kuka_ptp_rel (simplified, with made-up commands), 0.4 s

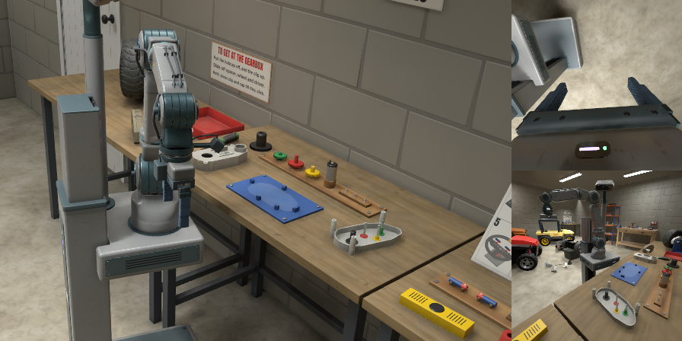R joints 101 5 2 97 0 78 -99, -5 -416 263, 0 0 -100, 0 -100 0, 110. Torso joints 448. Base. Camera -332 -1505 888, 38 82 -42, 92 -39 7

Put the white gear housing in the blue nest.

PTP_REL {A1 0.07, A2 0.04, A3 -0.07, A4 -0.11, A5 0.03, A6 0.08, A7 -0.15}
SET_base({forward 15.5, left 0.6, turn_left 5.32})
